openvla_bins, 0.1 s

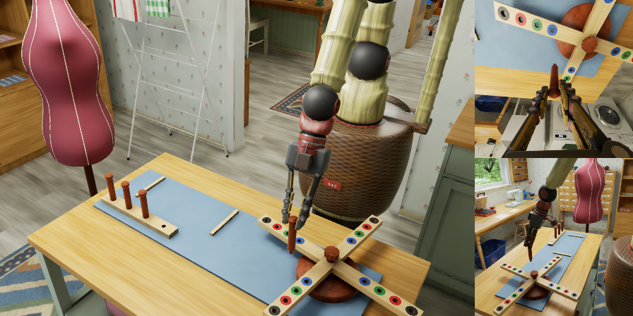R 135 143 1001, -19 96 20, 90 25 -36, 23. Camera 875, 0 -84 -54

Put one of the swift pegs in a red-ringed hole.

145 131 120 128 122 124 28
